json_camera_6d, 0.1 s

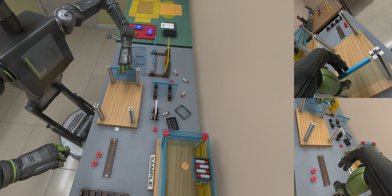R -311 212 545, 4 50 87, 74 -59 31, 32, tips 16 23 124, 24 71 126, 6 70 125, -10 40 66, -21 39 60. L -144 -170 968, -5 60 80, 10 -79 60, 16, tips 16 -31 125, 24 -63 125, 6 -62 125, -10 -41 64, -22 -39 56. Base. Camera 892, 3 -55 -83
{"right": {"position": [-0.311, 0.212, 0.545], "rotation": [-0.669, -0.631, 0.392, 0.742, -0.593, 0.312], "gripper": 0.032, "thumb": [0.016, 0.023, 0.124], "index": [0.024, 0.071, 0.126], "middle": [0.006, 0.070, 0.125], "ring": [-0.010, 0.040, 0.066], "little": [-0.021, 0.039, 0.060]}, "left": {"position": [-0.144, -0.170, 0.968], "rotation": [-0.994, -0.108, 0.026, 0.102, -0.790, 0.605], "gripper": 0.016, "thumb": [0.016, -0.031, 0.125], "index": [0.024, -0.063, 0.125], "middle": [0.006, -0.062, 0.125], "ring": [-0.010, -0.041, 0.064], "little": [-0.022, -0.039, 0.056]}, "base": [0.000, 0.000, 0.000]}

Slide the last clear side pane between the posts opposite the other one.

{"right": {"position": [-0.311, 0.212, 0.545], "rotation": [-0.669, -0.631, 0.392, 0.742, -0.593, 0.312], "gripper": 0.032, "thumb": [0.016, 0.023, 0.124], "index": [0.024, 0.071, 0.126], "middle": [0.006, 0.071, 0.125], "ring": [-0.010, 0.040, 0.066], "little": [-0.021, 0.039, 0.060]}, "left": {"position": [-0.145, -0.173, 0.962], "rotation": [-0.994, -0.108, 0.026, 0.102, -0.790, 0.605], "gripper": 0.029, "thumb": [0.015, -0.023, 0.124], "index": [0.024, -0.070, 0.125], "middle": [0.006, -0.070, 0.125], "ring": [-0.010, -0.041, 0.065], "little": [-0.022, -0.039, 0.057]}, "base": [0.000, 0.000, 0.000]}
